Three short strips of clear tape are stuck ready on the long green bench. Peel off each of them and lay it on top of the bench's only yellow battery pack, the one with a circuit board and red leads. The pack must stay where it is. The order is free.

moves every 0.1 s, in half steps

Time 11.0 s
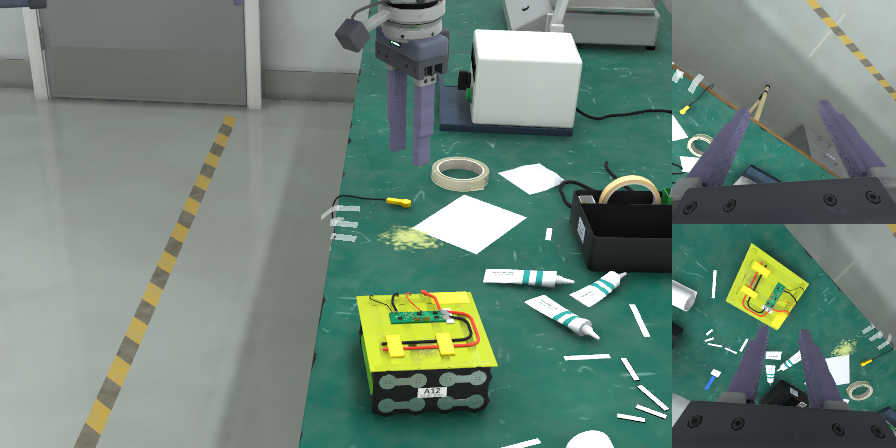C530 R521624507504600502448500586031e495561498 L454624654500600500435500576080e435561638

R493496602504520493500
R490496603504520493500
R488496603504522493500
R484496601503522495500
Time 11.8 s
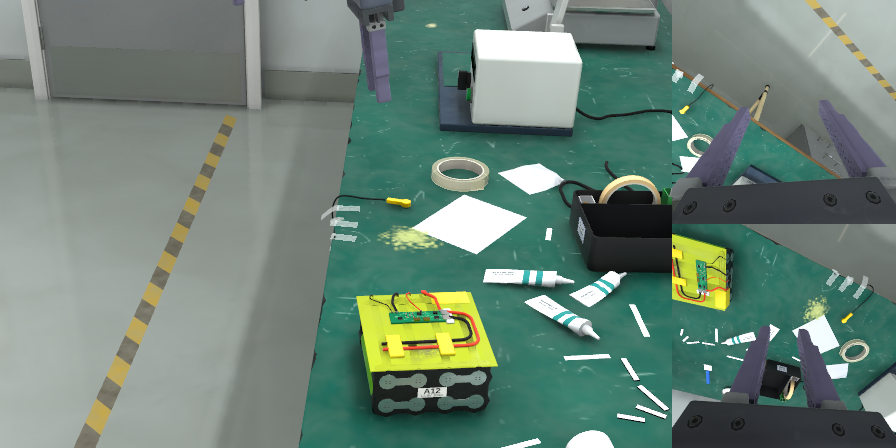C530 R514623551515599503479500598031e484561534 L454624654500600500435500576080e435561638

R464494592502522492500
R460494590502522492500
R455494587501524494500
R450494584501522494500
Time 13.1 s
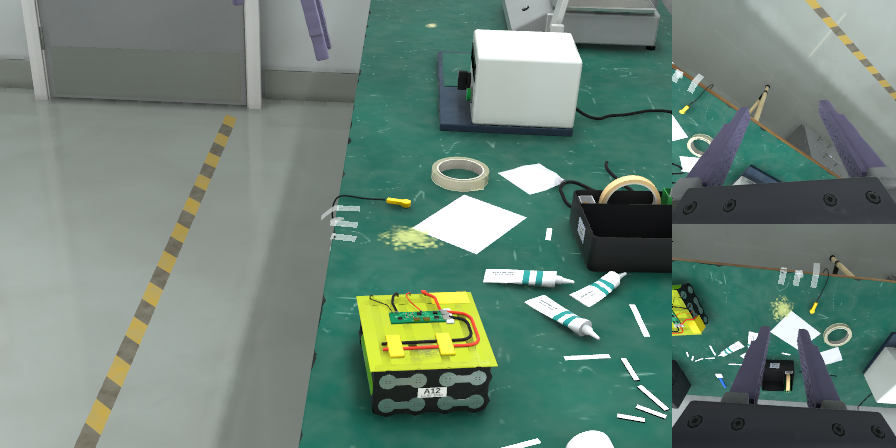C530 R497622583524597498508500600031e464561566 L454624654500600500435500576080e435561638

R500514500e502516501 L499512497e500516500
R498522499e502524501 L499520497e500524500
R498528499e500530500 L498528499e500530500
R498536499e500538500 L498536499e500538500
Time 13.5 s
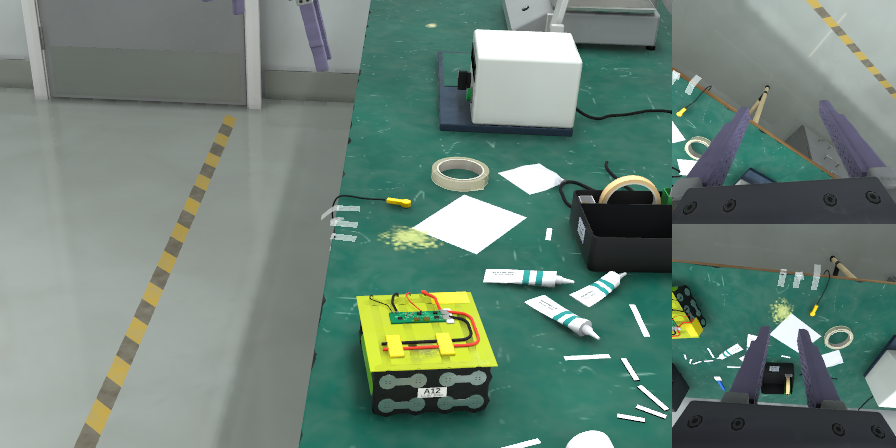C530 R497627583524597498508500600031e464566566 L454629654500600500435500576080e435566638

R498542499e503542499 L500542500e500542500
R499548497e504544500 L500548500e500544500
R499556497e509544500 L498556499e500544500
R500554500e506544501 L498554499e500544500
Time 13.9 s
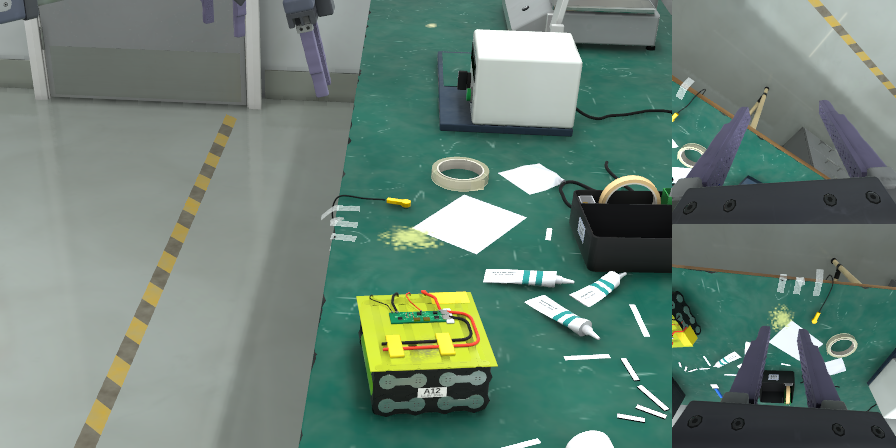C530 R497637583523597498508500600031e464575566 L454638654500600500435500576080e435575638

R500554500e503544502 L499554497e500544500
R498552499e502544501 L499554497e500544500
R498554499e502544501 L498556499e500544500
R498552499e502544501 L500554500e500544500
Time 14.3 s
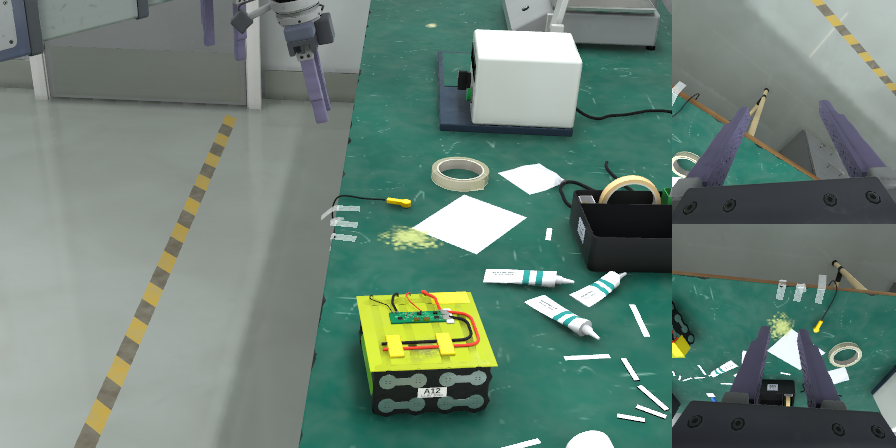C530 R497647583523597498508500600031e465585566 L454648654500600500435500576080e435585638

R498552499e502544501 L500554500e500544500
R498554499e502544501 L498554499e500544500
R500554500e503544499 L498554499e498544499
R501554498e503544499 L498554499e500544500
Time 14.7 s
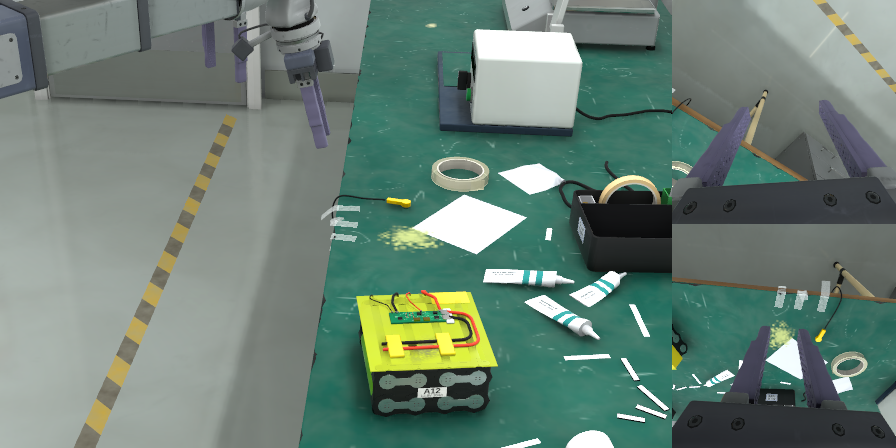C530 R497657583523597498508500600031e465595566 L454658654500600500435500576080e435595638

R499554497e503544499 L498556499e500544500
R498554499e502544501 L498554499e500544500
R498554499e502544501 L500556500e500544500
R498554499e502544501 L501556498e500544500
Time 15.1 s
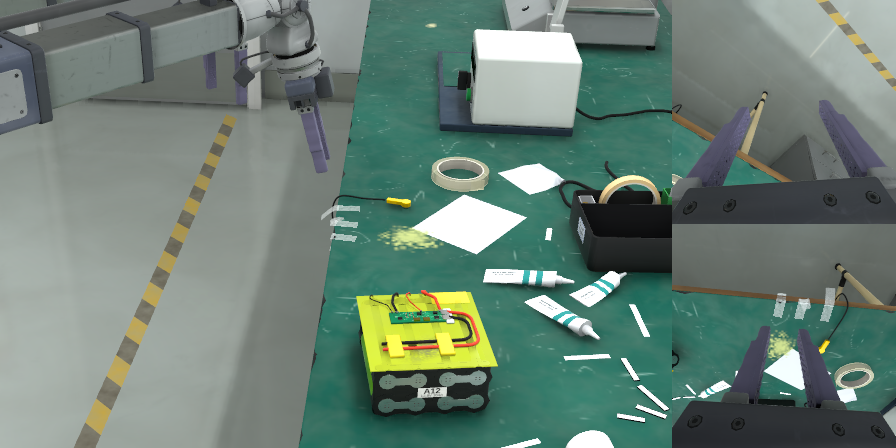C530 R497667583523597498508500600031e465605566 L454668654500600500435500576080e435605638

R498554499e502544501 L499556497e500544500
R500554500e502544501 L498556499e500544500
R500554500e502544501 L498554499e500544500
R498554499e503544499 L500556500e500544500
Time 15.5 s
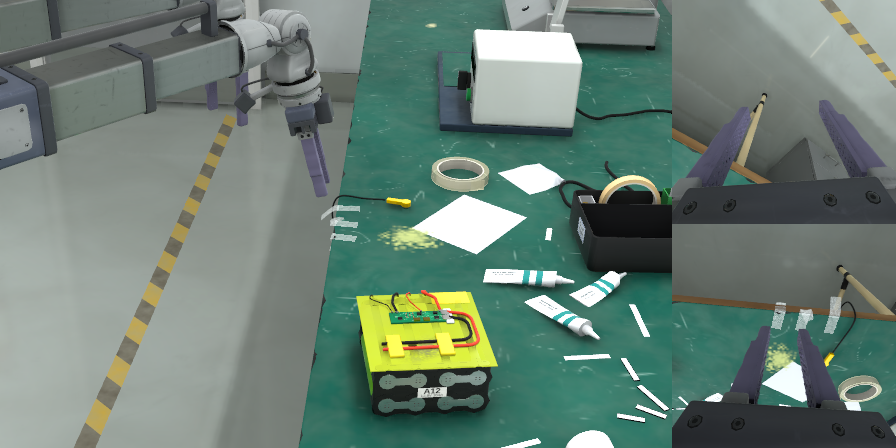C530 R497677583523597498508500600031e465615566 L454678654500600500435500576080e435615638

R498552499e500544500 L500554500e500544500
R498552499e502544501 L498554499e500544500
R500552500e502544501 L498554499e498544499
R500552500e503544499 L498554499e500544500
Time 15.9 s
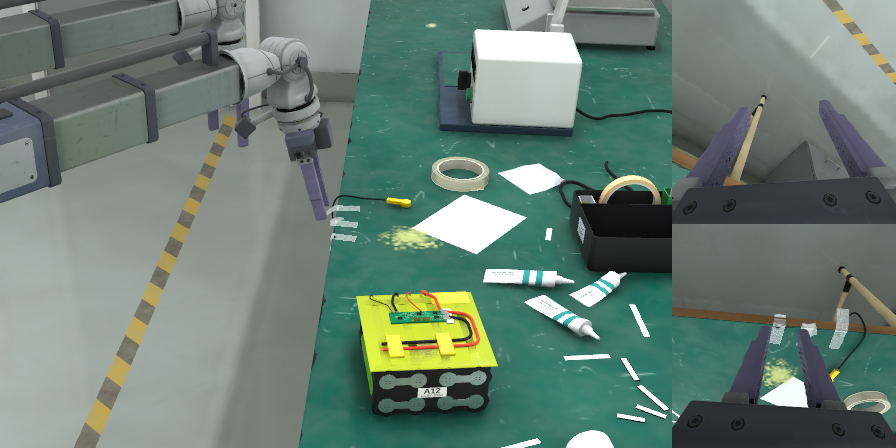C530 R497686583523597498508500600031e465625566 L454688654500600500435500576080e435625638

R498552499e503544499 L500554500e500544500
R499554497e503544499 L500554500e500544500
R499552497e503544499 L499554497e500544500
R500548500e500544500 L499550497e498544499
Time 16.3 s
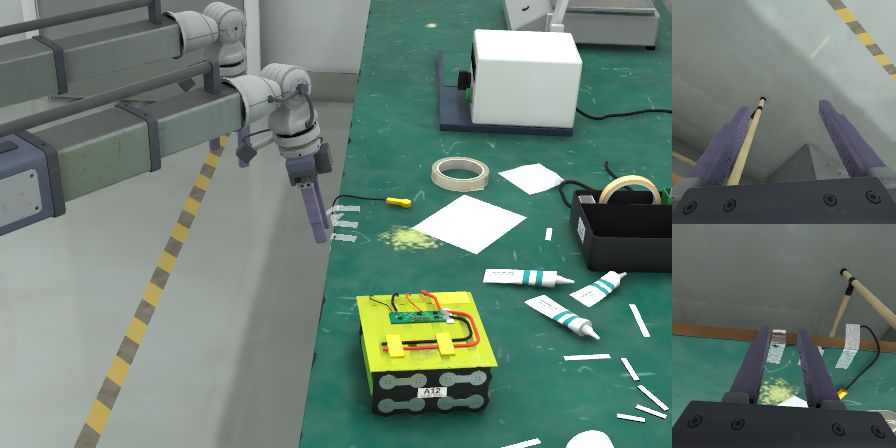C530 R497697583523597498508500600031e465635566 L454698654500600500435500576080e435635638

R500542500e496544502 L500542500e500544500
R498532499e497534501 L500532500e500534500
R498518499e500520500 L498518499e500520500
R498506499e502508501 L498506499e498508499
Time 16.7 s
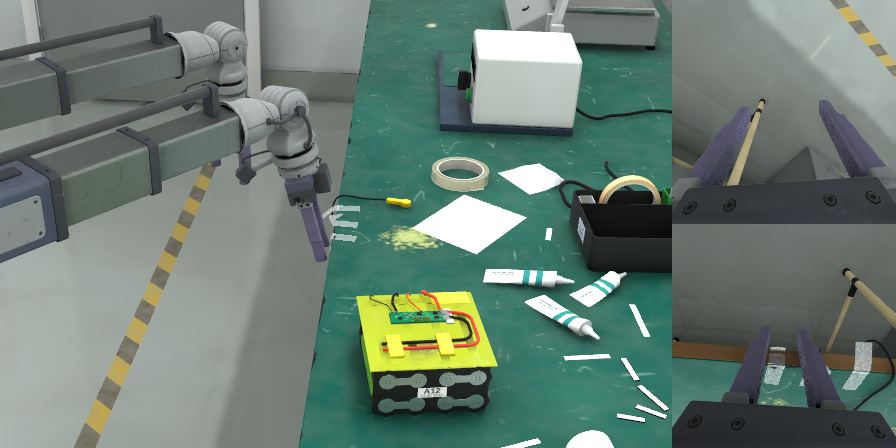C530 R497704583524597498508500600031e464643566 L454706654500600500435500576080e435643638

hold
hold
hold
hold
R500494496498500495500
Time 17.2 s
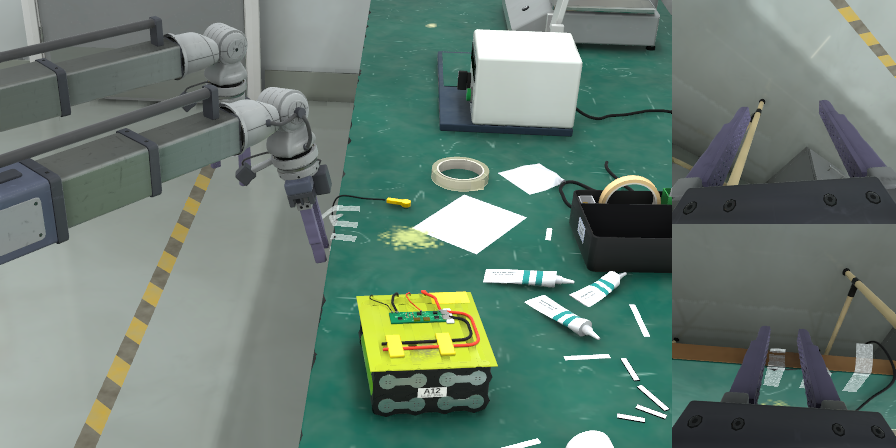C530 R497704583524597498508500600031e464643566 L454706654500600500435500576080e435643638

R501492494499500490500
R502490492498500487500
R504490493500500488500
R505494496
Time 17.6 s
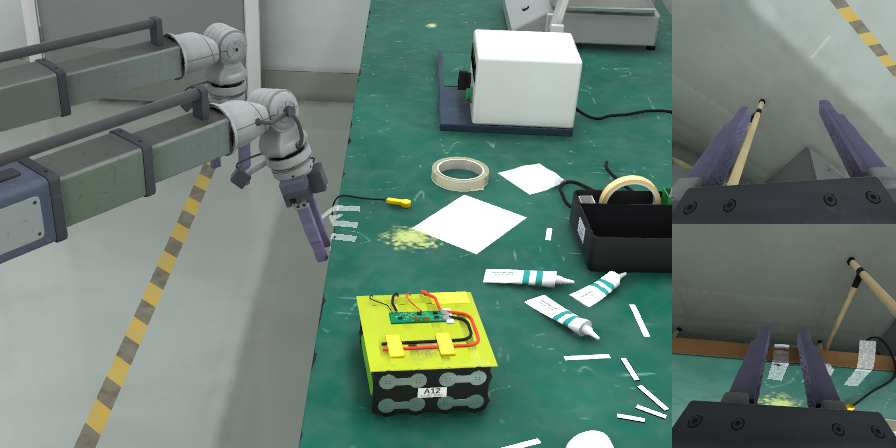C530 R498703581532595497508500600031e460643565 L454706654500600500435500576080e435643638

R506496497
R510498499
R510498499
R508498498
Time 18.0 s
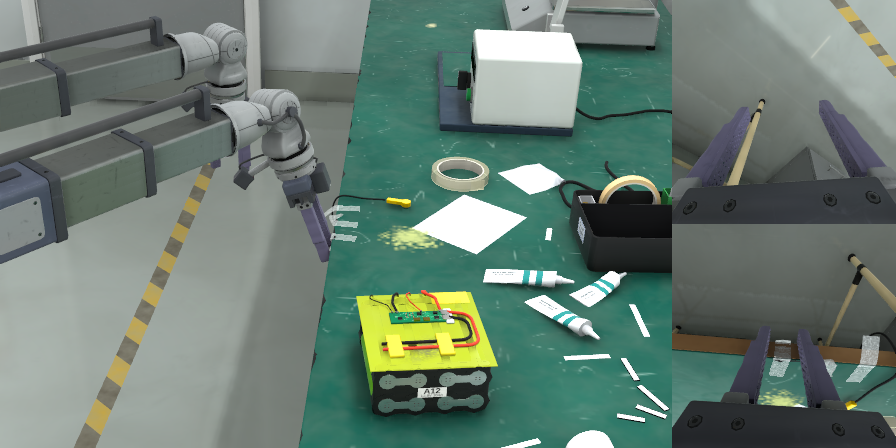C530 R499703581532595497508500600031e461643565 L454706654500600500435500576080e435643638

R498498499
hold
hold
hold
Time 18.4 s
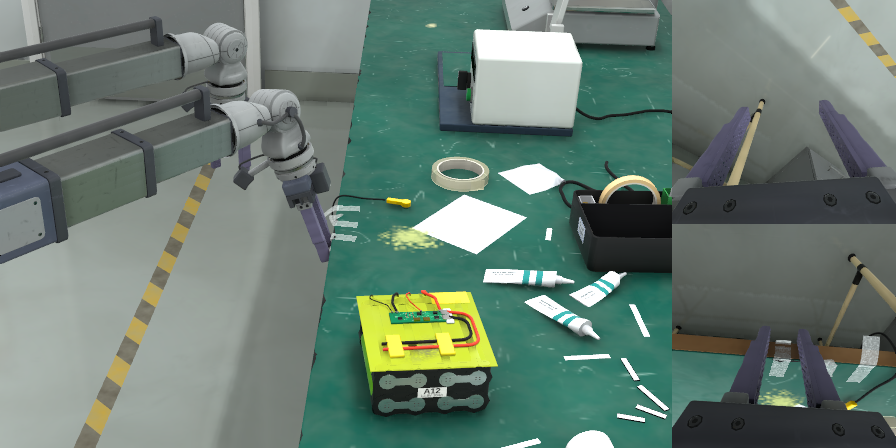C530 R499703581532595497508500600031e461643565 L454706654500600500435500576080e435643638

hold
hold
R500498500500500500469
hold
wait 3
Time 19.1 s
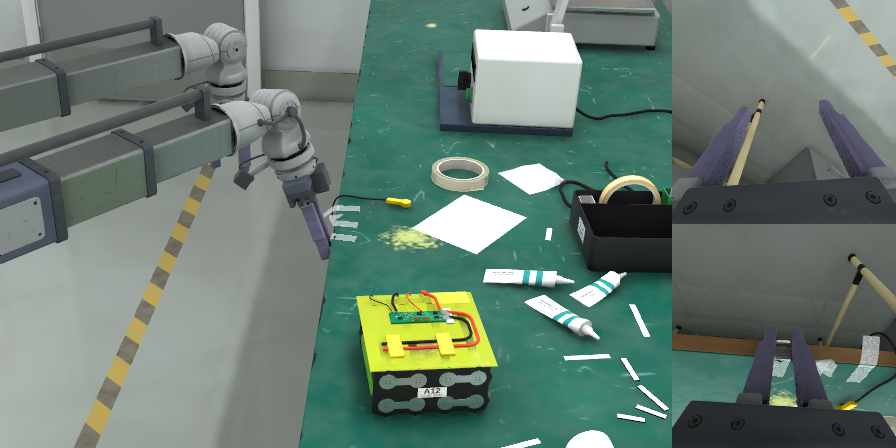C530 R499703581532595497508500600013e461643565 L454706654500600500435500576080e435643638

hold
hold
hold
R497496498499500497500
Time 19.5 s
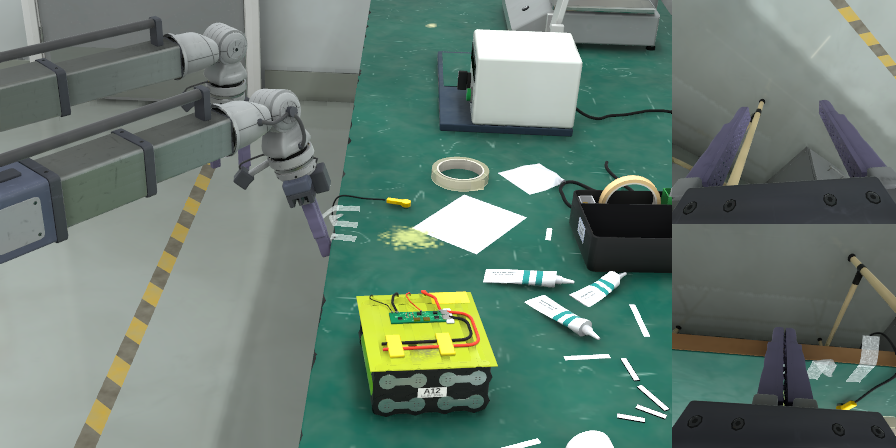C530 R499703581533595497508500600001e461643565 L454706654500600500435500576080e435643638

R491494500500500496500
R487490499499500490500
R486482501498500483500
R491476500498500476500
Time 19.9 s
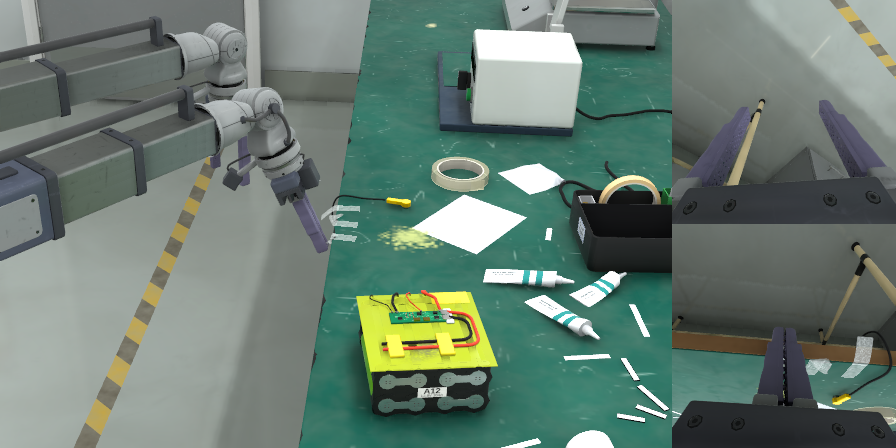C530 R497700581542591496508500600001e456643565 L454706654500600500435500576080e435643638

R494472499499500474500
R498470499499500474500
R503472499498500478500
R504478500500500484500
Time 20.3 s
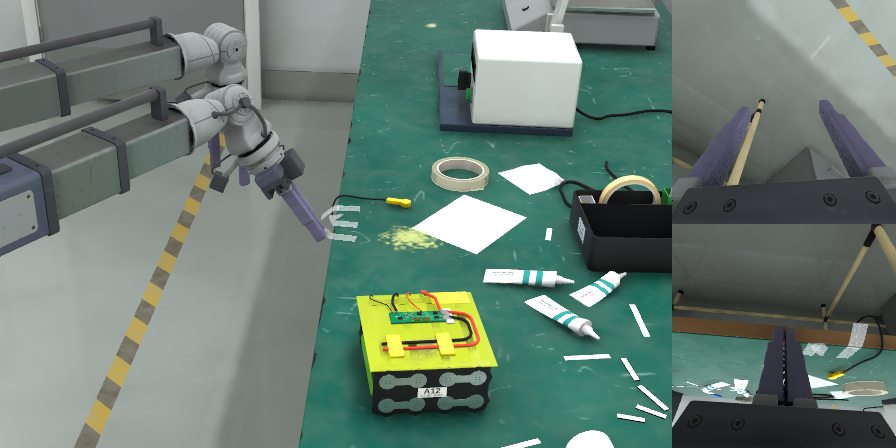C530 R497695581557582495508500600001e446643565 L454706654500600500435500576080e435643638

hold
hold
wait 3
R499490497e500494500 L498490499e500494500
R499478497e500480500 L498478499e500480500
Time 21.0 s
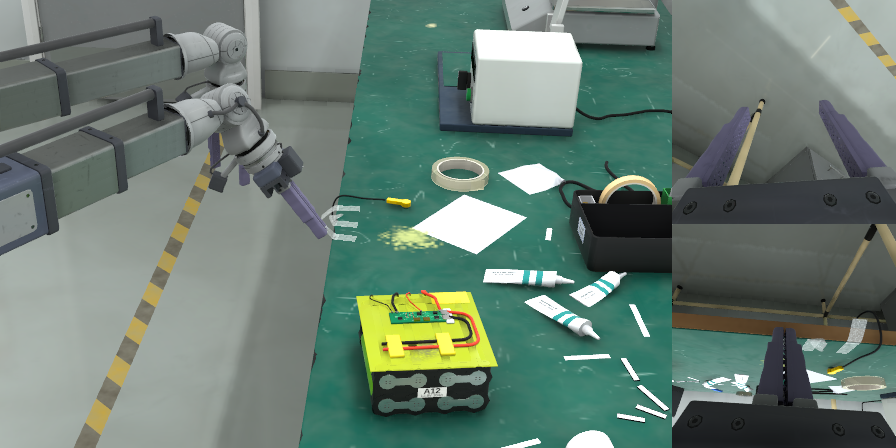C530 R497694581558581495508500600001e445643565 L454706654500600500435500576080e435643638

R498462499e499466502 L500462500e500466500
R498446499e496456502 L500446500e500456500
R498428499e492446502 L498430499e500446500
R498436499e495450502 L499434497e500450500
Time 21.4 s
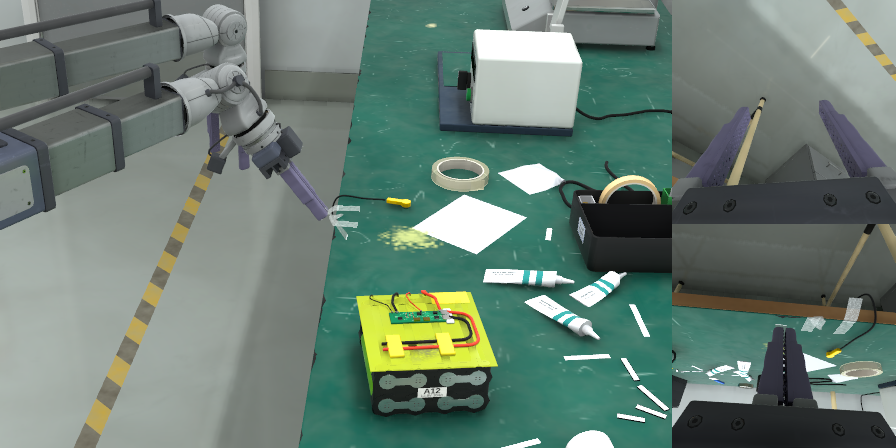C530 R497684581559580495508500600001e444634565 L454696654500600500435500576080e435634638

R500448500e497460501 L500444500e500460500
R501450498e499460502 L500446500e500460500
R499450497e500460500 L498444499e500460500
R498452499500500504500e502458501 L499448497e500458500
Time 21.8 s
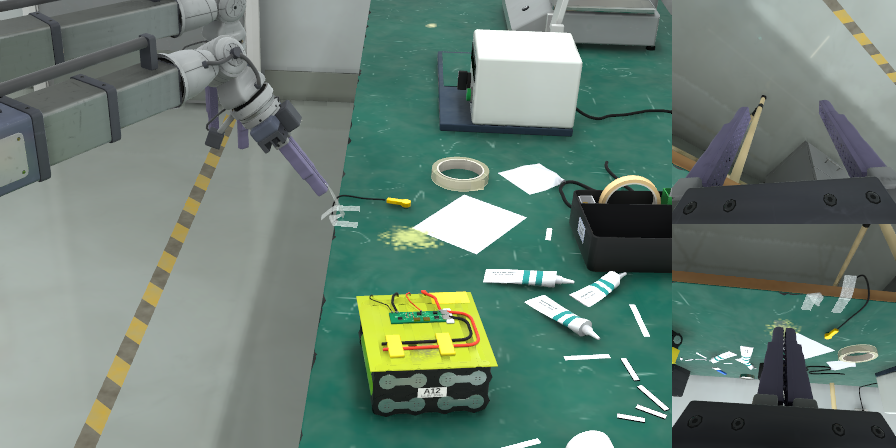C530 R497674581560580495508500600001e444624565 L454687654500600500435500576080e435624638

R500464500e506462501 L499458497e500462500
R500480500
L500494500
R498500499
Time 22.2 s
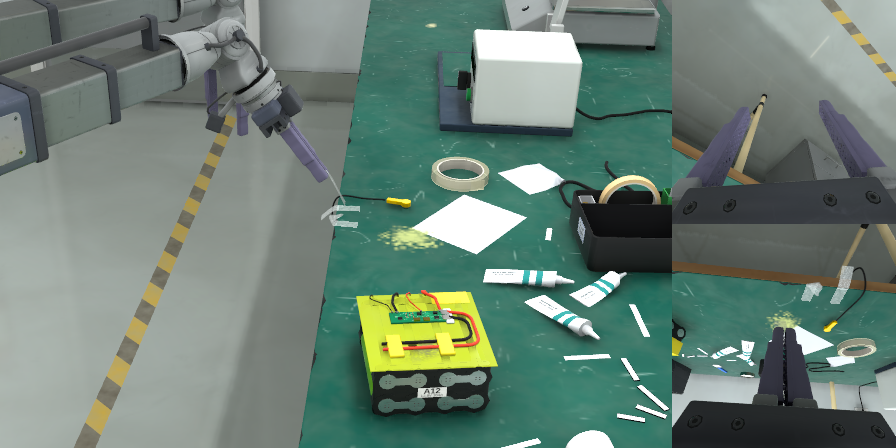C530 R497670581558581495508500600001e445619565 L454682654500600500435500576080e435619638

hold
L498496499
hold
R508496491501498498500
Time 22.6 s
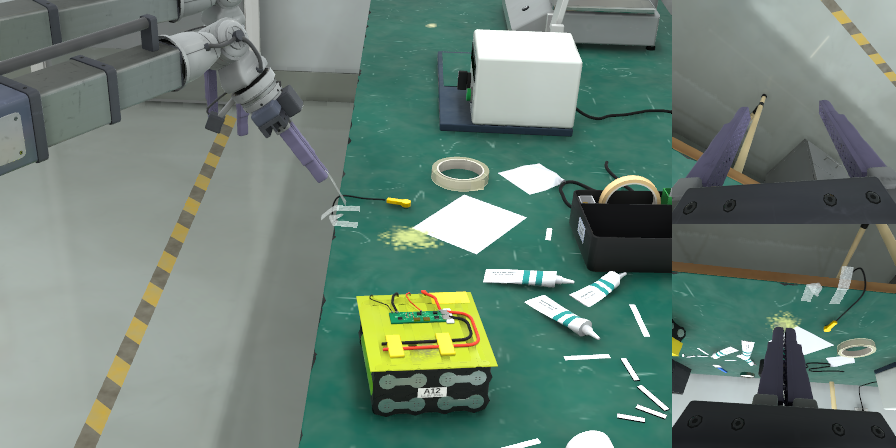C530 R497670581558581495508500600001e445619565 L454682654500600500435500576080e435619638

R520494481500498496500
R538488462499498493500
R555484444499498490500
R564480428498496487500
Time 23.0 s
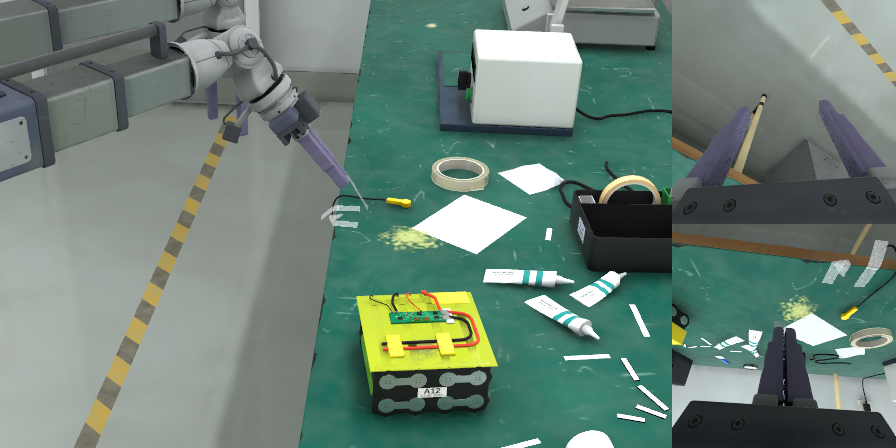C530 R507668572563578496506500600001e449619558 L454682654500600500435500576080e435619638

R567478423499496486500
R565478422499496486500
R560476422499496486500
R555476419501494487500
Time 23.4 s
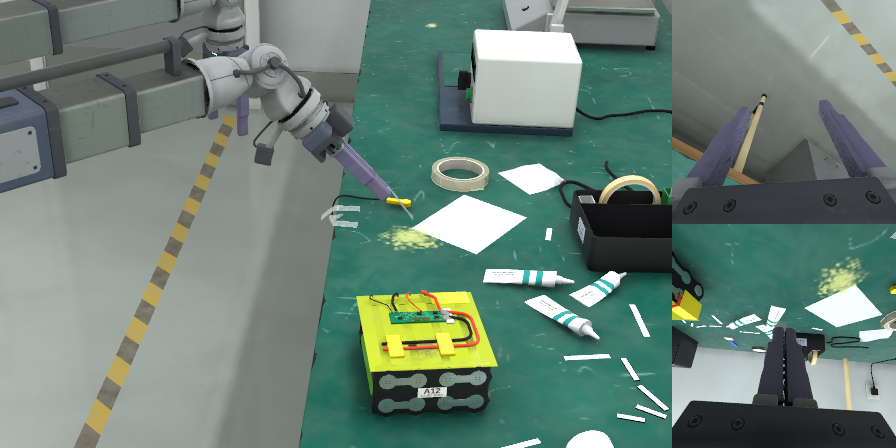C530 R521663555571571498503500600001e456619542 L454682654500600500435500576080e435619638

R552478412501494487500
R542484409500496491500
R534490407500496496500
R525494404499494497500
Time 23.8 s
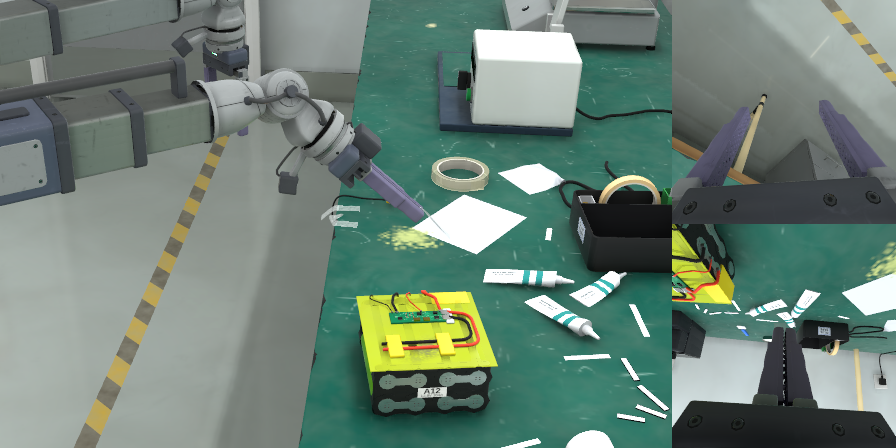C530 R530661535574567501499500600001e461619524 L454682654500600500435500576080e435619638

R519496401498494499500
R513498399500494500500
R509498399500496500500
R502498400500496500500
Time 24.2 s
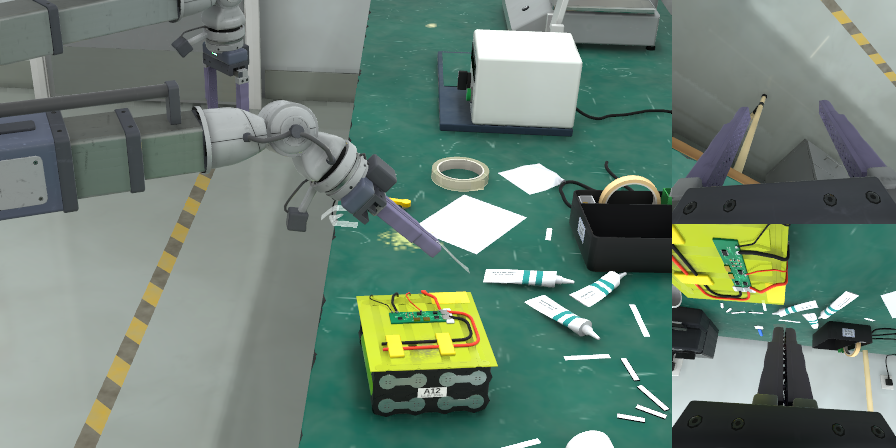C530 R533661513574567504494500600001e463619504 L454682654500600500435500576080e435619638

R497498404500494500500
R492504417498494503500
R487514433498496508500
R481522460498498515500
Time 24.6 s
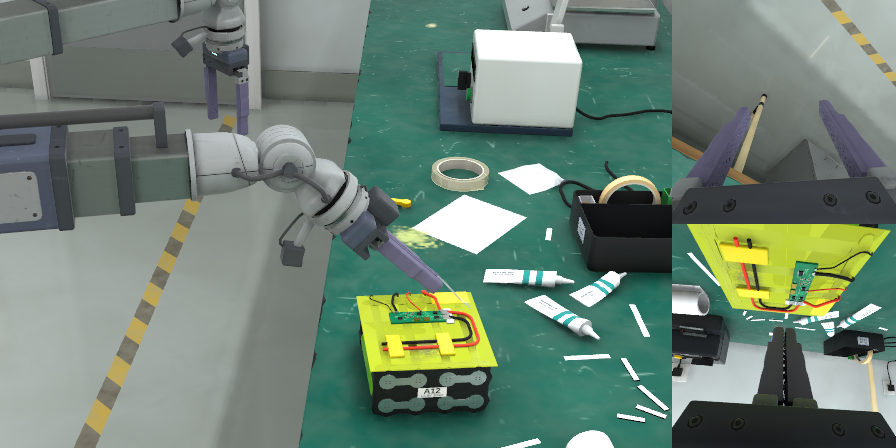C530 R531663496571571507490500600001e462619488 L454682654500600500435500576080e435619638

R476526482499500518500
R472522493497500517500
R468518496498500515500
R467516497499500513500
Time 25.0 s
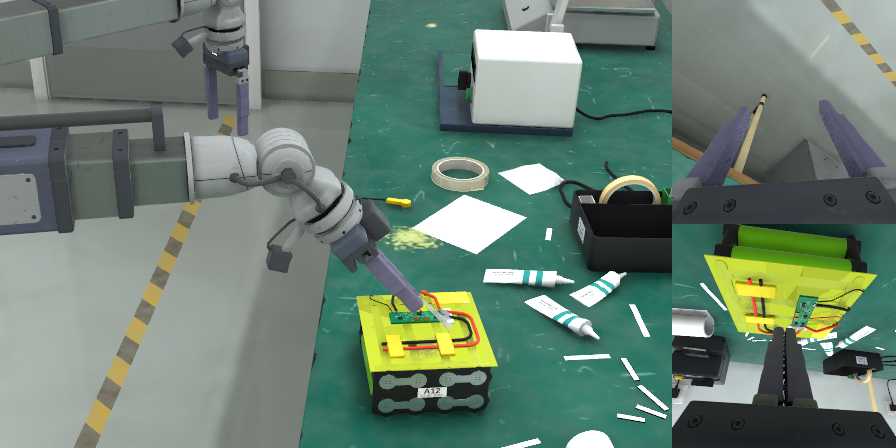C530 R525668494562579506490500600001e462619486 L454682654500600500435500576080e435619638

R467514497498502512500
R469514498498500512500
R470512497499500511500
R479508497500500509500
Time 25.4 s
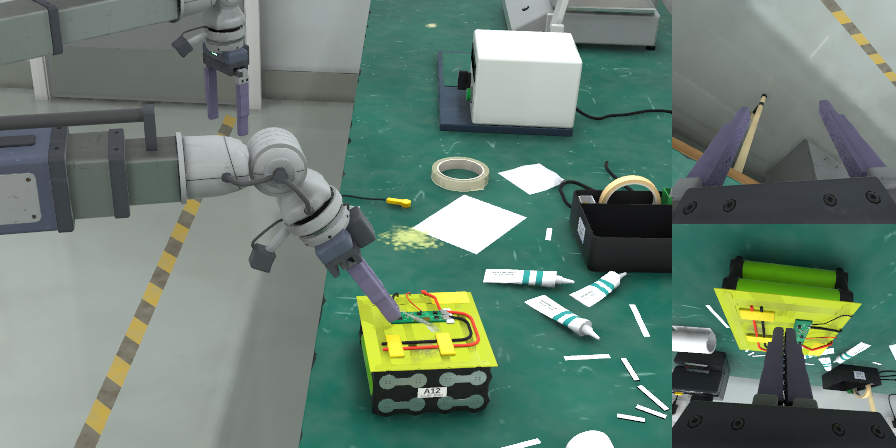C530 R518671494555584505491500600001e459619486 L454682654500600500435500576080e435619638

R487504499502500505512
R494502499501500503500
hold
hold
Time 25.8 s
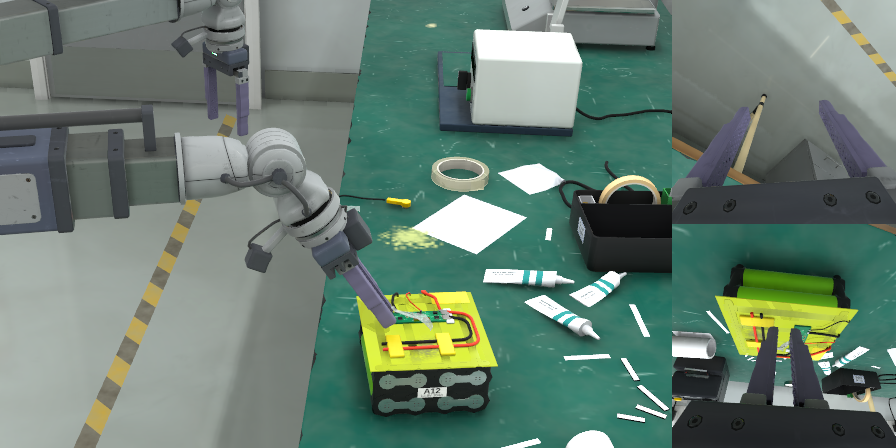C530 R517672494553585505491500600013e459619486 L454682654500600500435500576080e435619638

R497498501
R491498500
R485498498
R478498499
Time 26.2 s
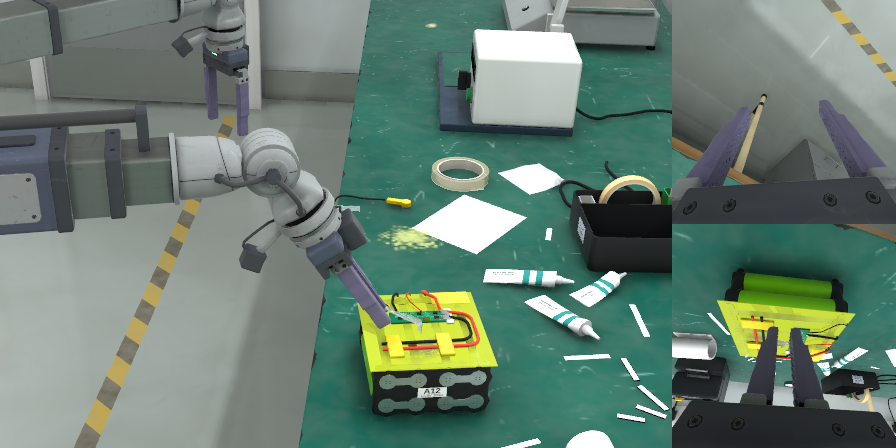C530 R515672493553585505491500600013e458619486 L454682654500600500435500576080e435619638

R470498497
R467498497
R467496497
R471496498499500497500
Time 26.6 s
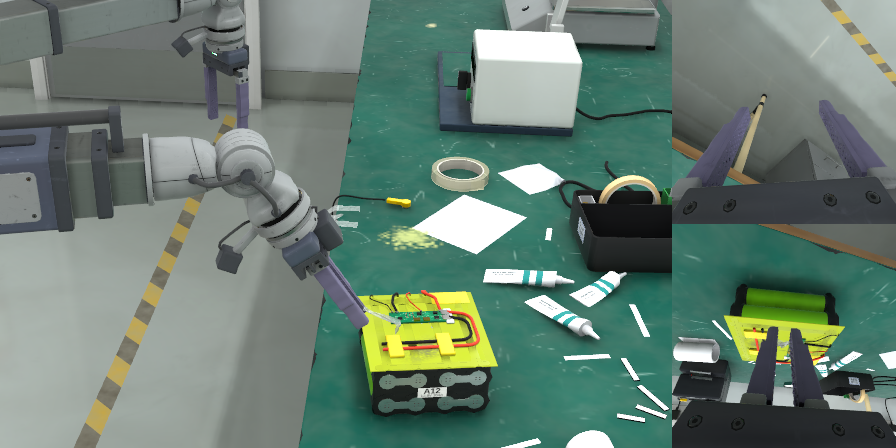C530 R508672493553584505491500600013e451619485 L454682654500600500435500576080e435619638

R479496497
R489498499
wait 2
R500498500500500500487
hold
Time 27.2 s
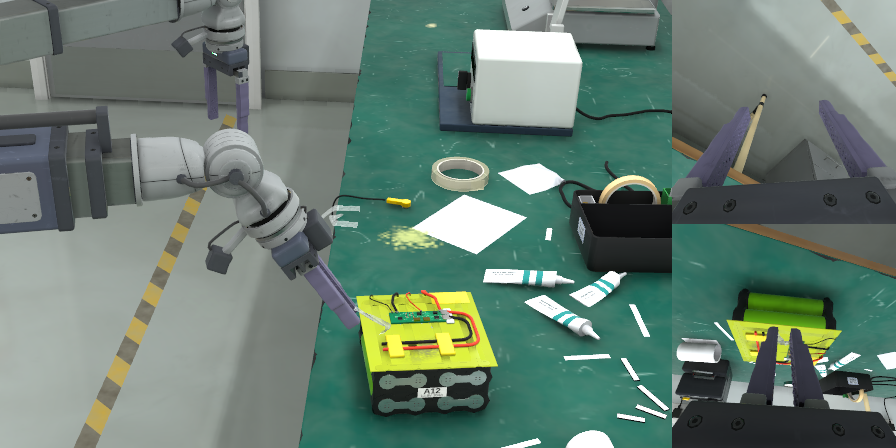C530 R506672493554584505491500600013e448619485 L454682654500600500435500576080e435619638

hold
hold
hold
hold
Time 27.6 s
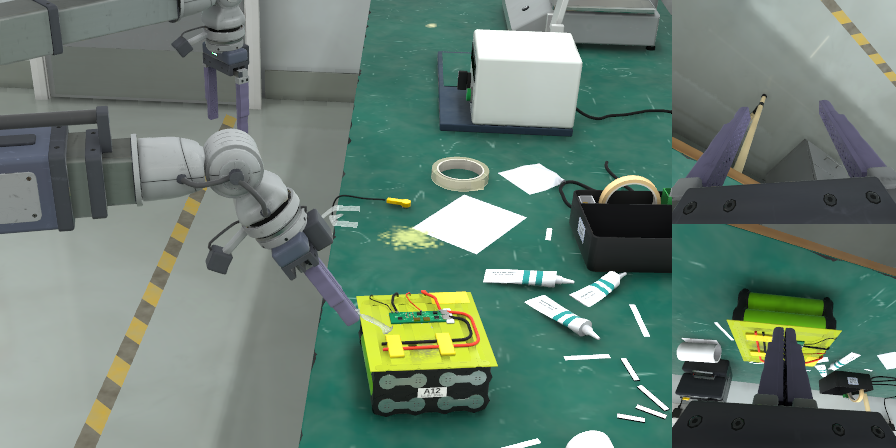C530 R506672493554584505491500600001e448619485 L454682654500600500435500576080e435619638

R500496500501500498500
R503488502502500492500
R511480501502500485500
R520472502502500480500
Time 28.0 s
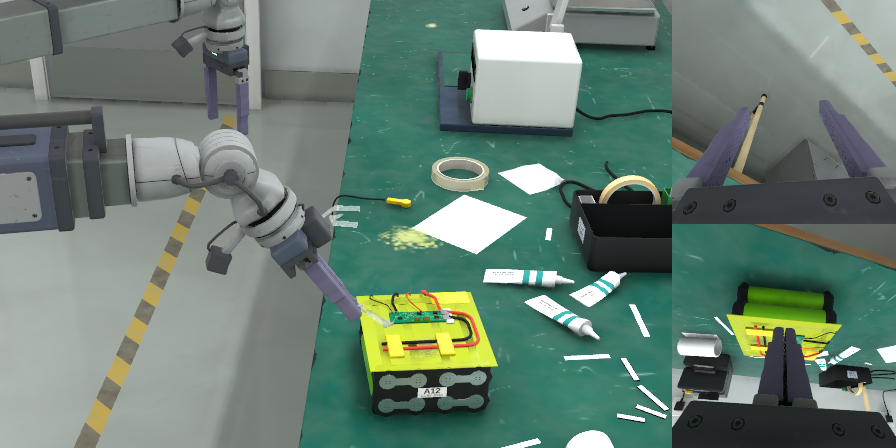C530 R508670493559581506491500600001e446619485 L454682654500600500435500576080e435619638

R527468501501500478500
R536464502502500476500
R535464504503500479500
R529470502503500483500
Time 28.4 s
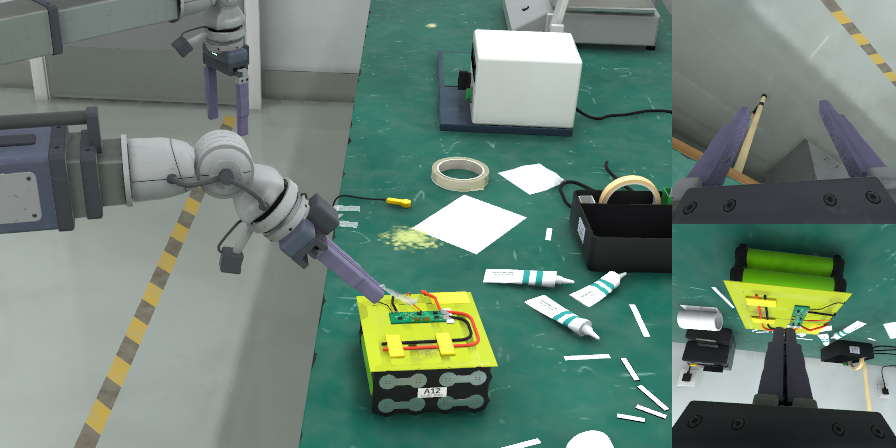C530 R515663493571570507491500600001e446619484 L454682654500600500435500576080e435619638

R520478502501500487500
hold
hold
hold
hold
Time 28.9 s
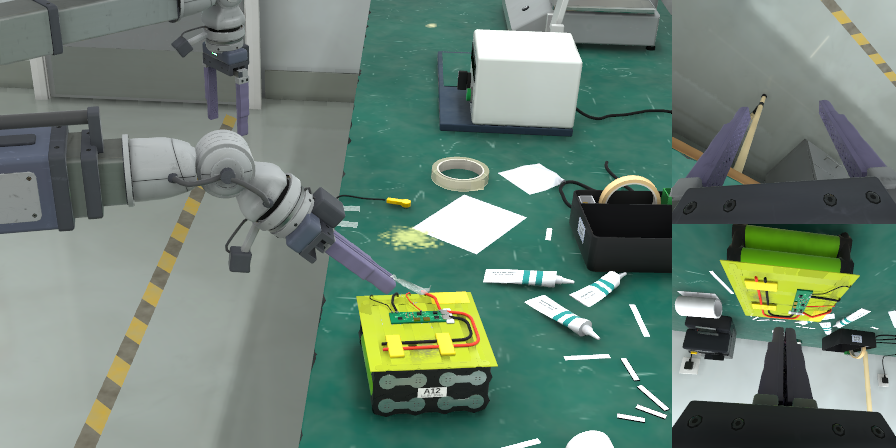C530 R517660494575566507491500600001e446619484 L454682654500600500435500576080e435619638

hold
hold
R498498499
hold
hold
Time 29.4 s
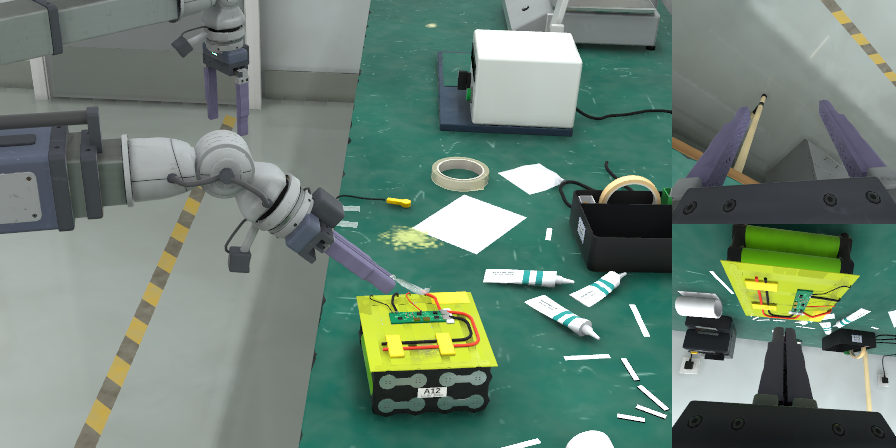C530 R517660493575566507491500600001e446619484 L454682654500600500435500576080e435619638

R505512503500500509500
R511526504499500518500
R513530505498500520500
R510528503498500520500
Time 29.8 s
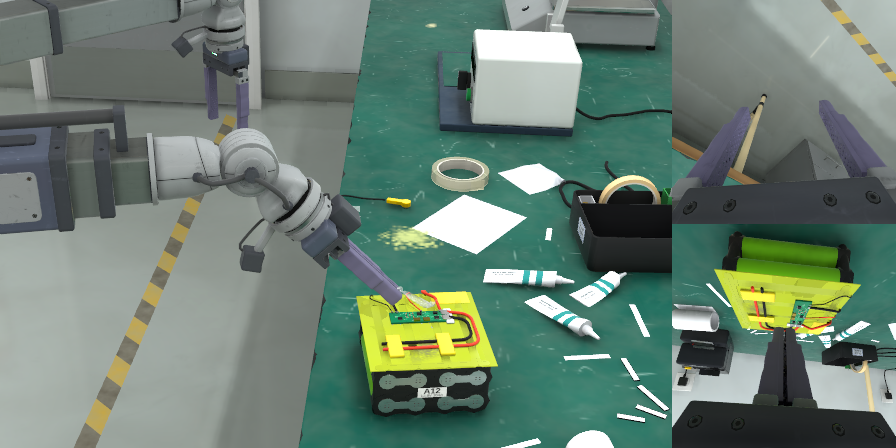C530 R519666494566574506491500600001e452619485 L454682654500600500435500576080e435619638

R505516503499500513500
R502504501
hold
hold
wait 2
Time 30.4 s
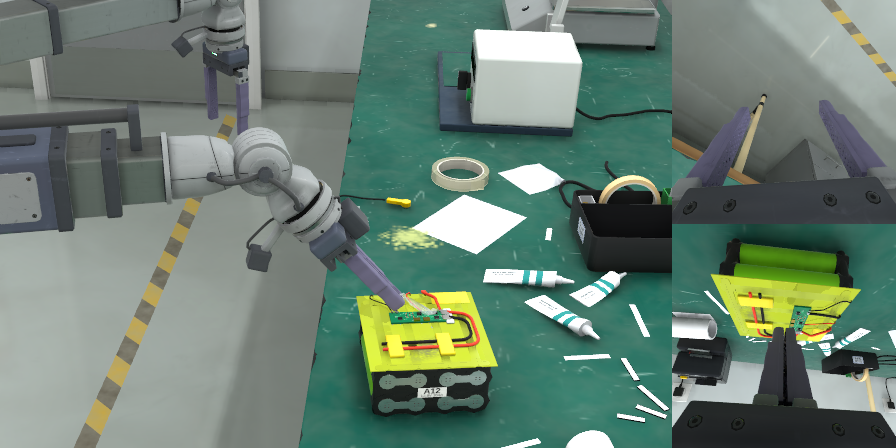C530 R520667495563577506491500600001e456619486 L454682654500600500435500576080e435619638

R492506498499506506500
R484514496498512512500
R477520496500516516500
R474522497501516519500
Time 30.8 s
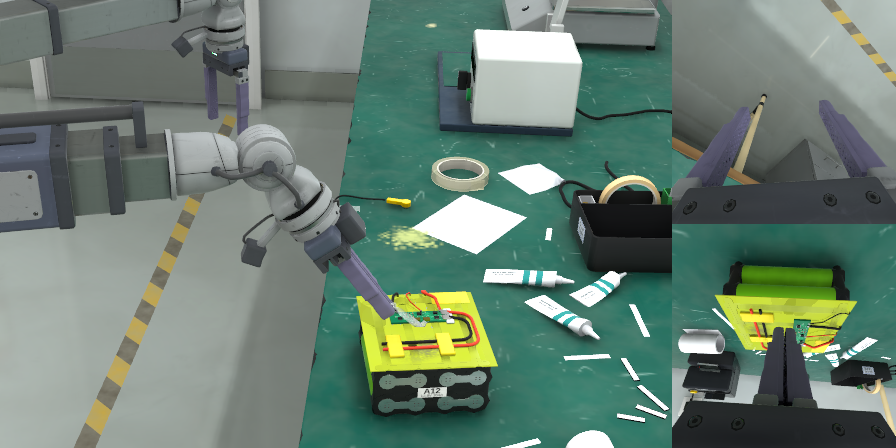C530 R516671494556583500500500600001e456619488 L454682654500600500435500576080e435619638

R479520497499512518500
R483514497498504515500
R489508499500500509500
hold
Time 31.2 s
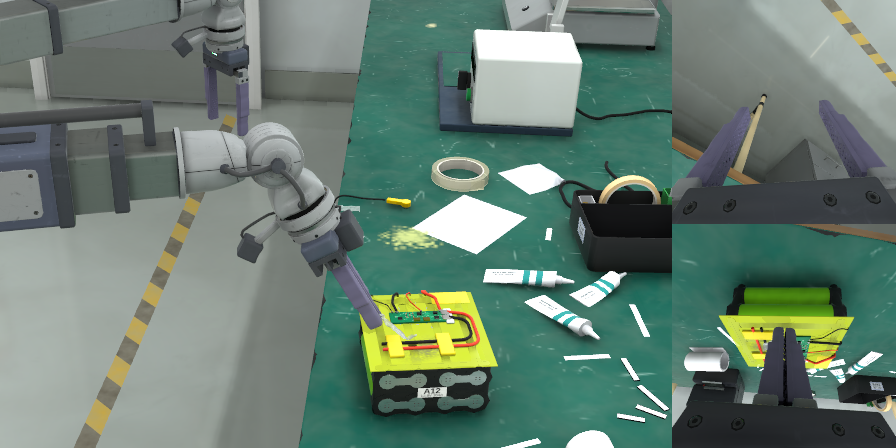C530 R513674494548587498503500600001e459619489 L454682654500600500435500576080e435619638

hold
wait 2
R497500501502500501500
R497502501502500505500
R496506500501500507500
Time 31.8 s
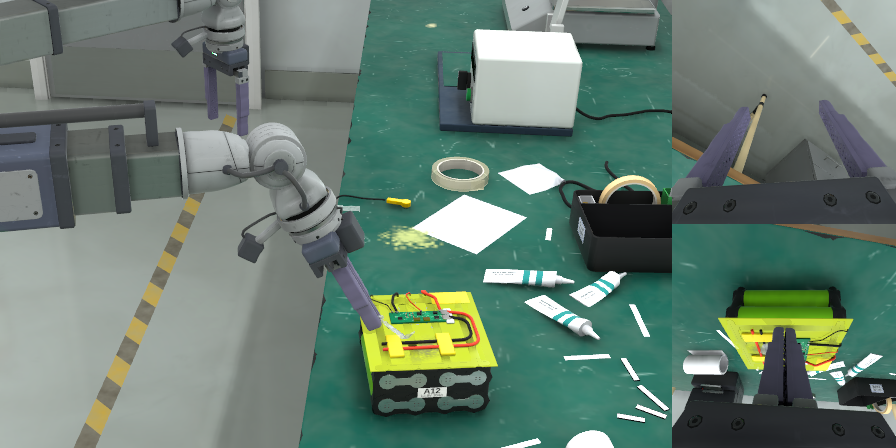C530 R513675494546589499503500600001e459619489 L454682654500600500435500576080e435619638

R496506500501500507500
R497506501501500507500
R498506499501500507500
R500506500501500507500
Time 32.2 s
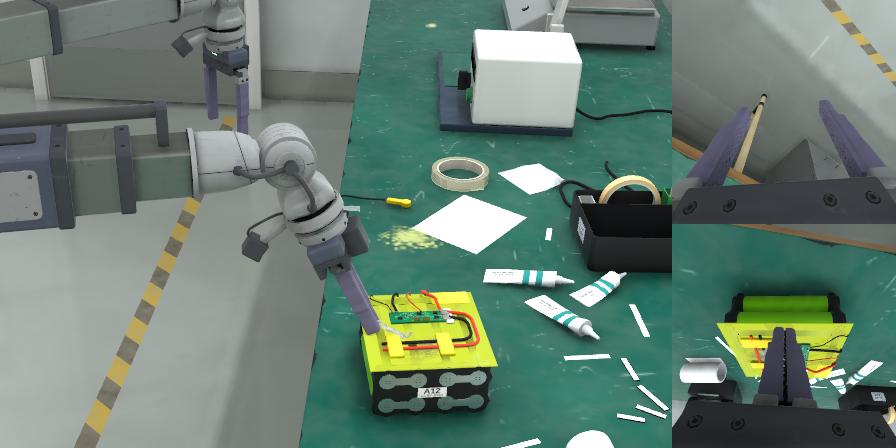C530 R513676494541591499503500600001e462619489 L454682654500600500435500576080e435619638

R498506499500500509500
R500498500501500498500
R498498499500500496500
hold
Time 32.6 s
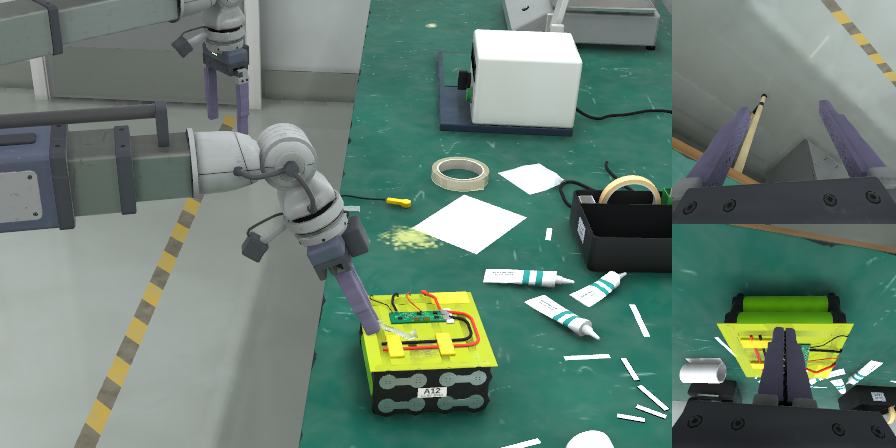C530 R513676494542591499503500600001e462619489 L454682654500600500435500576080e435619638

hold
hold
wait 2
R500492500499500493500 L510498499502504497460
R503484499499500486500 L525498500506508494460
